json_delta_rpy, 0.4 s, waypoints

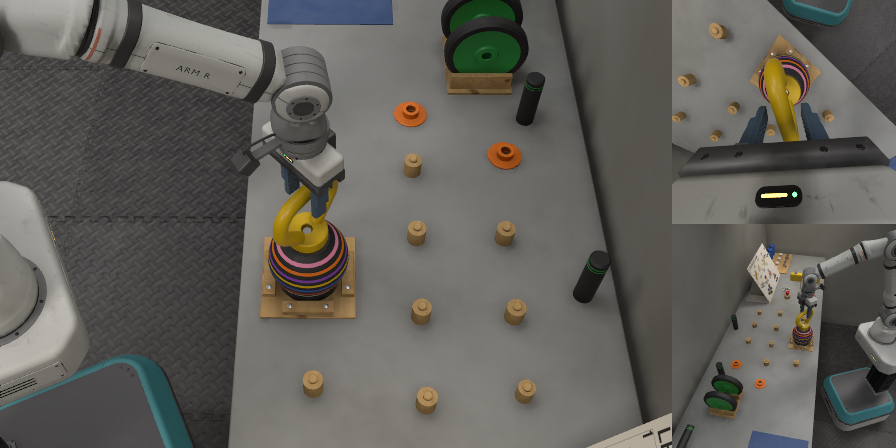R 519 -133 1084, 1 0 -100, -30 95 0, 45. Camera 256 -772 2041, 24 50 -83, 90 -43 0

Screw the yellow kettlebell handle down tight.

{"arm": {"position": {"x": 0.3, "y": 0.0, "z": 64.9}}}
